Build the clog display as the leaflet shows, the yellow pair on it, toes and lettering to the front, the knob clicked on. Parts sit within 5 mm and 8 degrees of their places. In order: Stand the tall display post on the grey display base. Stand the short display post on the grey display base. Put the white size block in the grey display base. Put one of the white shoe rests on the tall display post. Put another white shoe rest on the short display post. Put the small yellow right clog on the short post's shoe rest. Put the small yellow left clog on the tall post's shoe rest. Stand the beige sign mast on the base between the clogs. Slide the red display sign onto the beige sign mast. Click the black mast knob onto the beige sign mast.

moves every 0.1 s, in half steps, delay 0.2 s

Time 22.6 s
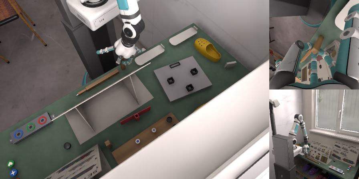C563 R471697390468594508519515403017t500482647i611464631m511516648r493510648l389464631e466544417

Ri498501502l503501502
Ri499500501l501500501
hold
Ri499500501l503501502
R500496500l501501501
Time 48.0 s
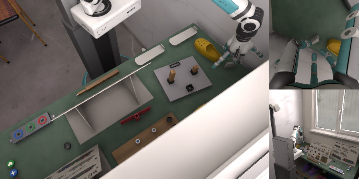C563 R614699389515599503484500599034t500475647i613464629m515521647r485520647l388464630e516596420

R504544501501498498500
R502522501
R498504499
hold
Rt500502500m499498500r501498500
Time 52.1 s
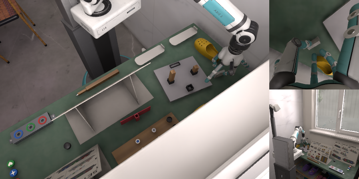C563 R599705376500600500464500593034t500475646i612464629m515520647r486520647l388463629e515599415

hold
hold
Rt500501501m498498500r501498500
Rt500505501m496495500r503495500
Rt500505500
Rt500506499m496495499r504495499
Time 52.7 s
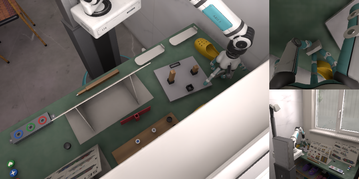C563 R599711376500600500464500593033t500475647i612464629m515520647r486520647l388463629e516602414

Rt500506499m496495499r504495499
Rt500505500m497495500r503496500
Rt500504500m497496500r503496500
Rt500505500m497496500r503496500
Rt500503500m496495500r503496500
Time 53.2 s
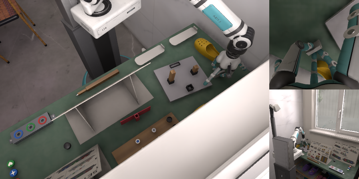C563 R599711376500600500464500593016t500484646i612464629m509512647r491513647l388463629e516602414

Rt500502499m499498499r501498499
Rt500503497i497501503m498497497r502497497l503501503
Ri496501504l504502504
Ri495502505m499498498r501498498l505502504
Ri495502504l506502505
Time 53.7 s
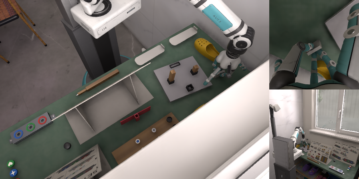C563 R599711376500600500464500593011t500485647i612464630m507510647r492510647l388463630e516602414

Rt500503499i498501502l505502504
R496494500501500498500
R492472503499500497500i498500501r501499499
R486448508498500495500i500500499r500499500l501500500
R474440518493500485500t500502499i501499499m500498499l500499500
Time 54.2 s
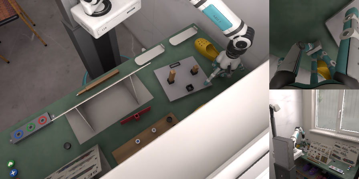C563 R599711376500600500464500593011t500485647i608465634m507510647r492511646l395466636e516601414

R461446524490500477500i499500500l498499499
R453450529487500472500i499500501
R447454533486500469500l499500499
R434456539490498475500i501500499l499500499
R417458546495498485500
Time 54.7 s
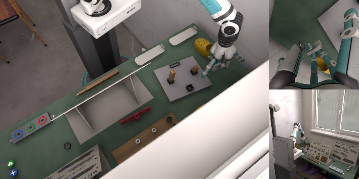C563 R592697381516598492465513593012t500485647i605466635m508510647r492511647l394466635e504580420

R404472545
R398494538499500502500i501500499
R398514526503500510500
R405530513507500520500
R415536500510500530500
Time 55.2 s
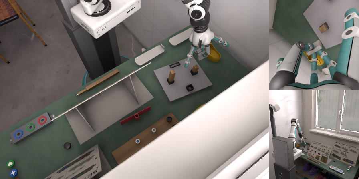C563 R571689392529595487467523592011t500485647i606466634m508510647r492511647l394466635e484561430

R424538493513500535500
R434534488512500530500
R445528486508500518500
R461518490503500508500
R480506497
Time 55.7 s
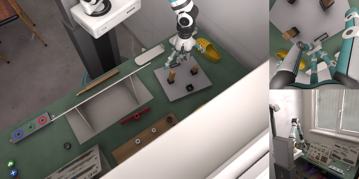C563 R548699392505600496463506593011t500485647i607466634m508510647r492511647l394466635e483561427

R494500500499500502500
hold
hold
R498504499501500498500
R497510501500500496500
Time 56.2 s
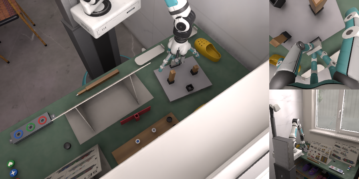C563 R543702391501600497463503593011t500485647i607466634m508510647r492511647l394466635e484562425

R497510501
R497506501
R497506501501500498500
R498508499
R496508499m500499500r500498499
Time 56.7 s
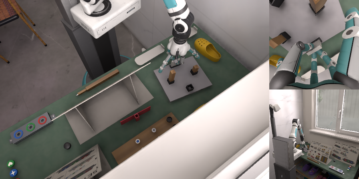C563 R543704391503600497463504593011t500485647i607466634m508510647r492511647l394466635e484563425

R498508499
hold
hold
hold
R497486501
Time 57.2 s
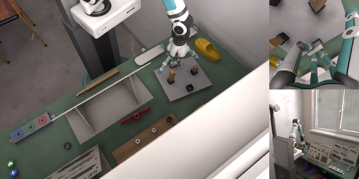C563 R543706391504600498463504593011t500485647i607466634m508511647r493511646l394466635e486564424

R497474501
R497478501
hold
hold
hold
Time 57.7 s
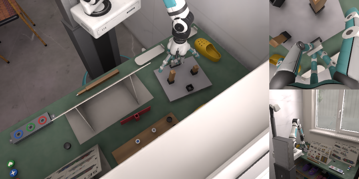C563 R543703391504600497463504593012t500485647i607466634m508511647r492511646l394466635e483562425

R498502499498500506500
R500504500496498511500
R501504503494496515500
R503502503495498513500
R500504500497500507500
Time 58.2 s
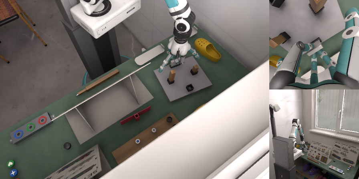C563 R543703391500600496463503593012t500485647i607466634m508511647r492511646l394466635e485563425

R498504499m499497499r499499500
R496506500
R497508501
R498508499
R498508499
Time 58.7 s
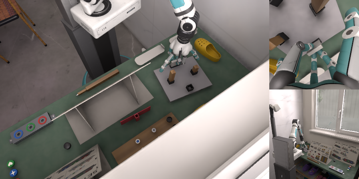C563 R544705391493600494462503592012t500485647i607466634m508511647r492511647l394466635e489565425

hold
R497500501
hold
hold
Rm500499499
Rt500501500r500499500
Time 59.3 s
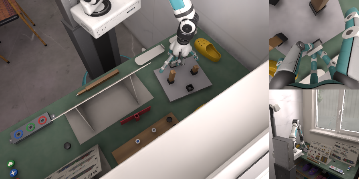C563 R544707391493600494462503592012t500485647i607466634m508511647r492511647l394466635e490566424

Rt500499500m500501500r500501500
Rr499501500
Rt500499500m501501500
Rt500499500r499501500
Rt500497500m502503500r498503500
Rt500494500i502499499m505507500r496506500l498499498
Rt500494500i504499497m505507500r496506500l496499497
Ri504499497l495498496
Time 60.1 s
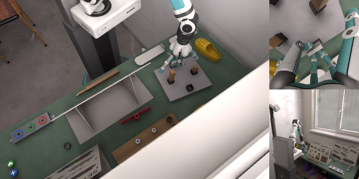C563 R544707391493600494462503592016t500483647i607466634m509512647r491512646l394466635e490566424

Ri503499497
Rl498499498
Ri502499498
hold
Rl498500498
hold
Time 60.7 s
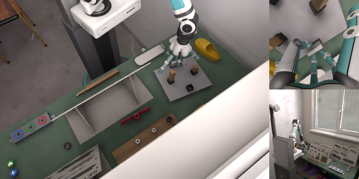C563 R544707391493600494462503592030t500477647i613463629m514519647r487518646l389464631e490566424

hold
R497478501t500497500m502502500r498503500l497499497
R493456506499498497500t500493500m504505500r496506500
R473454515496494488500t500491500m505507500r494508500
R448462523495492479500t500490500m506509500r493509500l498499498
R429472531494490481500t500489500m507510500r493510500
R418480535497486486500t500489500m507510500r493510500
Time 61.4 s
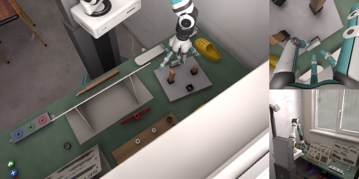C563 R542700393497600492460506591041t500471647i613463629m517523647r483523646l388464630e483561428

R416486541500486494500t500489500m507510500r493510500
R416488541503486503500t500492500m505507500
R424490538508486514500
R434490533510490519500m502502500
R447492527509494516500l501500500
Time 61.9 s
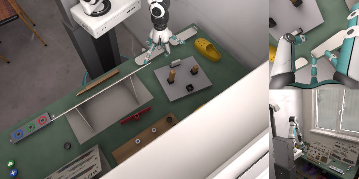C563 R521695403508599491450512586075t500454647i613463629m527537647r473537646l387463629e462551437

R460494521507496511500
R477496510504498506500l500500499
Rl498499498
Rl498499498
hold
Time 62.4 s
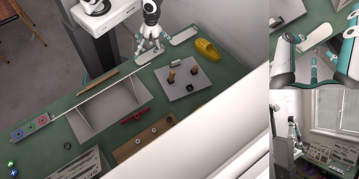C563 R509694410497600497444501583079t500452647i613463629m528539647r472538646l391464632e456550441

Rl496499496
Rl496499496
R498514499
R499538497l497499497
R497558497
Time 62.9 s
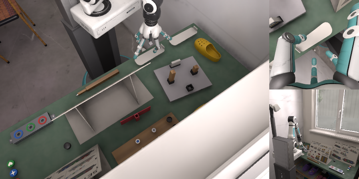C563 R509694410497600498444500583079t500452647i613463629m528539647r472538646l390464632e456550441

R497568497
R497566497
R496556499
R496536499
R498514499
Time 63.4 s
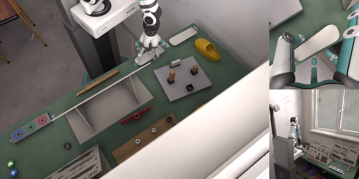C563 R509710409496600498444500583079t500452647i613463629m528539647r472538646l390464632e471555432

hold
R497498501
Rt500504500m498497500r502497500
Rt500506500m497496500r503496500
Rt500506500m497496500
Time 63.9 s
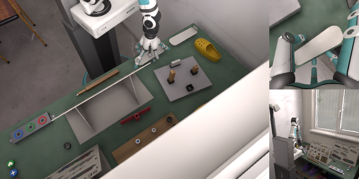C563 R508714409497600498444500583079t500452647i613463629m528539647r472538646l390464632e476557429

Rt500506500m497496500r503496500
Rt500506500m497496500r503496500
Rt500506500m497496500r503496500
Rt500501500m497496500r503496500
Rt500503499i499500501m499498499r501499500
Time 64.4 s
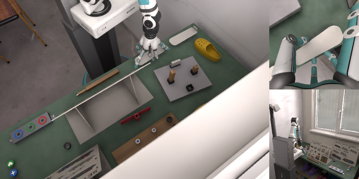C563 R508714409497600498444500583064t500462647i613463629m524533647r476533647l390464632e476557430

Rt500505498i496501504m498497499r501498499l499500499
Ri494502505m499498499l501500501
Rl502501501
Rt500504499i497501503l501500501
Ri496502503m499497499
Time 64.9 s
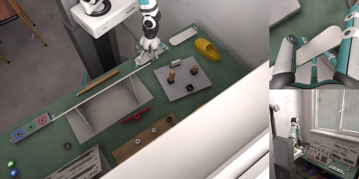C563 R508714409497600498444500583062t500462647i608465633m523533647r477532647l392465633e476557430

Rl504501503
Ri497501502l501501501
R500486496501502498500i498500501
R503466493499508497500r500497499l501500500
R513452483497520492500
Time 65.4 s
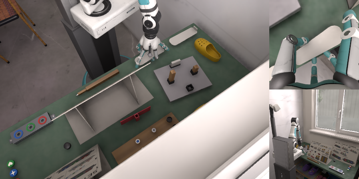C563 R508714409497600498444500583062t500462647i604467637m523532647r477532646l394466635e476557429

R523446472494534483500
R529450464491546473500i501500500l502501501
R529454462492550471500
R529458464495552474500
R529460462500556478500
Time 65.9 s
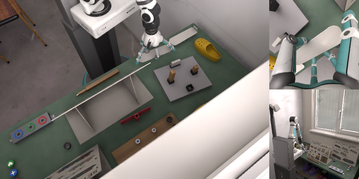C563 R515701402511599492471511595062t500462647i603466637m523532647r477532646l397466636e464552435

R530460460504558484500m500497500l499500500
R529460457508558490500i501500499
R529462457510558491500m500497499
R527464457510558491500r500498500
R526466454509558493500
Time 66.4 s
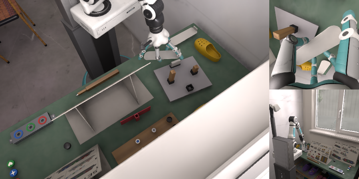C563 R524690391519597485526509596062t500462647i603467637m523532647r477532646l396466637e458551437

R527466450510558495500
R526468448515556501500
R524472447520554510500
R523476445522550517500
R523482440520546520500
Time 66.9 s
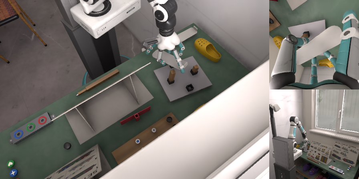C563 R531682378514598487572499569062t500462647i604466636m523532646r476532646l396467637e461552434

R520494448516540519500
R512510462510530512500
R504516478505518504500
R498508493502508501500
hold
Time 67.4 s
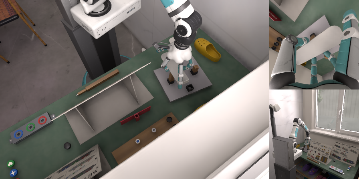C563 R536681365496600501592503538062t500462647i604466636m523532646r476532647l396467637e474559421

hold
R498498499
R498500499499500497500
R498506499500500496500
R496508500500498496500
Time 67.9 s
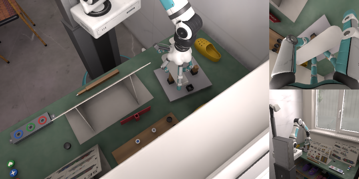C563 R536682365496600501593503537062t500462647i604466636m523532646r476532647l396467637e476560419

R496506500
R497504501
R498506499
R498510499
R497516501
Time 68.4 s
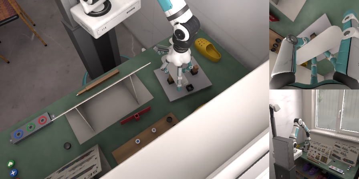C563 R536684365499600501593501537062t500462647i604466636m523532646r476532647l396467637e475560419

R497518501
R496514500
R496508499
hold
hold
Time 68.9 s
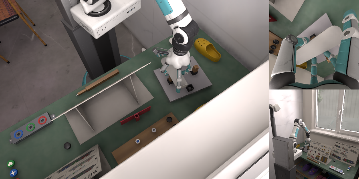C563 R536688365499600501593501537062t500462647i604466636m523532646r476532647l396467637e477562417

R497498501
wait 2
Rt500503499i499500500m500498500r501498499
Rt500501500i499500500m500499500r500499500
Rt500499500i501500500m500501500r499500500
Ri501500500r499501500
Rt500499500m501501500r499501500
Rt500499500r499501500
Rt500497500m502502500r498503500
Rt500493500i503499497m504505500r497505500l497499498
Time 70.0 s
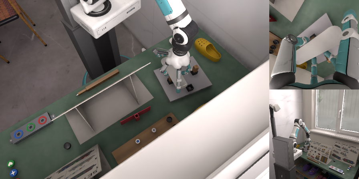C563 R536688365499600501593501537065t500461647i604467637m524534647r476533647l396467637e477562417

Ri506498495m503504500r498504500l494498495
Ri507498494m501502500r499502500l493498494
Ri505498495
Ri503499497l496499497
Ri502499498l498499498
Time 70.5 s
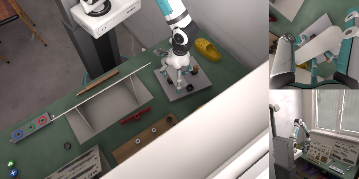C563 R536688365499600501593501537076t500454647i610465632m527538647r473537647l390465632e477562417

Ri502499499l499499499
hold
R497494501t500499499m501501500r499501500
R500474504501496498500
R503452514499490497500t500499500
R509450544488476487500t500499500m501501500r499501500
R517462575479462475500
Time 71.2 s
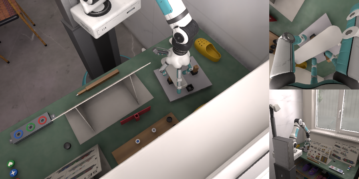C563 R536686365499600501592501538078t500453646i613463629m527538647r473538647l387463629e476561418

R519476586475456471500
R520488582473454470500
R522500583475448476500
R521506585480444484500
R523512588485442494500
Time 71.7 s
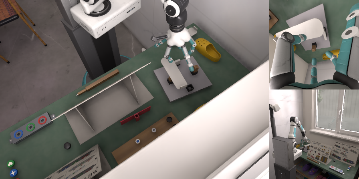C563 R542678383521597486574494567080t500452647i613463629m528539647r472539647l387463629e463552435

R523518586486440503500
R523526586487438506500
R522532583489438507500
R521538581490440509500
R521540581492442514500
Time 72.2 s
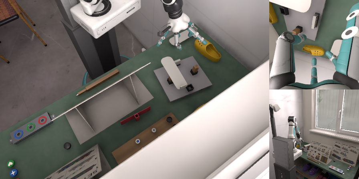C563 R549682407534593486526505596080t500452646i613463629m528539647r472539647l387463629e462551441

R522540577497444525500
R522540572500450534500
R521542570502454539500
R520542567503458537500
R515536557503468525500
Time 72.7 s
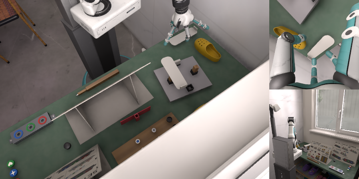C563 R555693428519598496472509595080t500452646i613463629m528539647r472539647l387463629e477556442

R510528542502478511500
R504514523501488503500
hold
hold
hold
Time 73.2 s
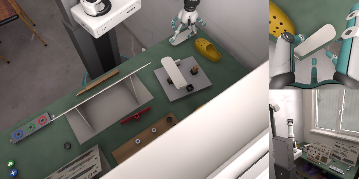C563 R559703442499600500446500584080t500452646i613463629m528539647r472539647l387463629e491563445

R497520501
R497544503
R495552502
R498544499
R498524499
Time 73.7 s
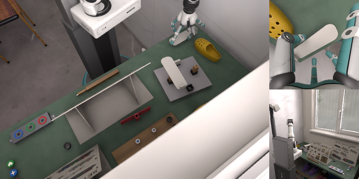C563 R559707442500600500446500584080t500452646i613463629m528539647r472539647l387463629e495566445

hold
R496498500
Rt500502500m499498500r501499500
Rt500505500m497496500r503496500
Rm497496500
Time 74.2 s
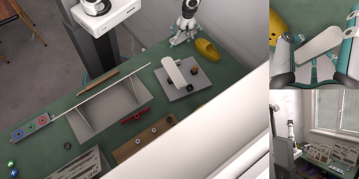C563 R559714442500600500446500584080t500452646i613463629m528539647r472539647l387463629e498569445

Rt500505500m497496500r503496500
Rt500505500m497496500r503496500
Rt500505500m497496500r503496500
Rt500505500m497496500r503496500
Rt500505500m497496500r503496500
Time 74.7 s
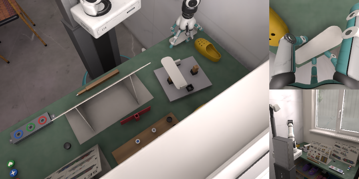C563 R559714442500600500446500584067t500459647i613463629m524534647r475534647l387463629e498569445

Rt500501500m500499500r500499500
Rt500503499i498501502m499497499r501498499l503501502
Ri497501503l504502504
Rt500505499i496501504m498496499r502496499l506502505
Ri496501503l506502505
hold
Ri497501502l504501503
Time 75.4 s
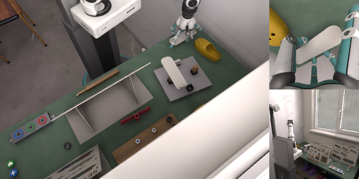C563 R559714442500600500446500584061t500461647i610464632m523531647r477531647l391465633e498569445

R498494499i495502503
R500474496499506497500
R500452489500512496500
R500440472500526483500
R500442455500540472500
